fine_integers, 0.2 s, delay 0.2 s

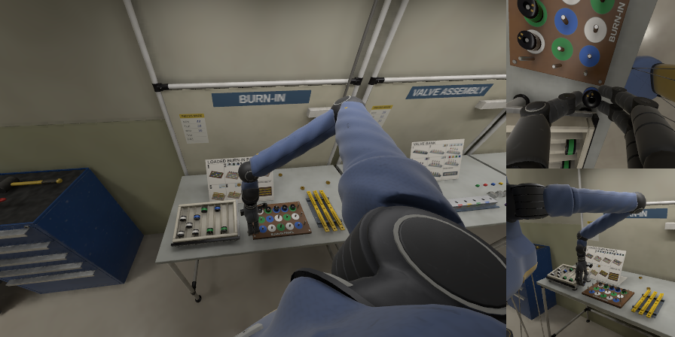R 525 -335 85, -1 1 -100, -94 34 1, 23, tips 0 -24 176, 15 22 178, -15 22 178. Base. Camera 125 -58 891, 62 -45 -64, -59 -81 0
52500,-33514,8513,18075,-25651,-203,2333,0,-2383,17609,1517,2217,17773,-1517,2183,17777,0,0,0

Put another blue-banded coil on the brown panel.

53145,-42842,8983,20005,-24165,-144,840,0,-1555,17343,1517,1568,17589,-1517,1525,17577,-2,-1,-2
